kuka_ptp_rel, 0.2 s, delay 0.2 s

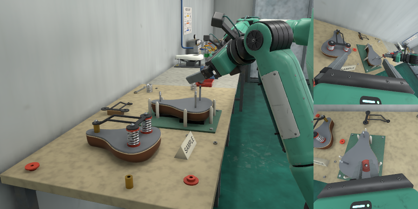R joints 93 38 -95 129 -129 74 76, 537 -58 163, 60 24 -77, 38 -93 0, 21. L joints 8 41 32 144 -98 84 27, 439 313 284, 73 -55 -39, -39 -82 42, 110. Torso joints 592. Base. Camera 283 1029 414, 37 -88 -31, -93 -38 -3

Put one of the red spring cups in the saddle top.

R: PTP_REL {A1 -1.08, A2 0.06, A3 -0.50, A4 0.02, A5 -1.48, A6 -0.24, A7 0.28}
R: GRIP(0.0)
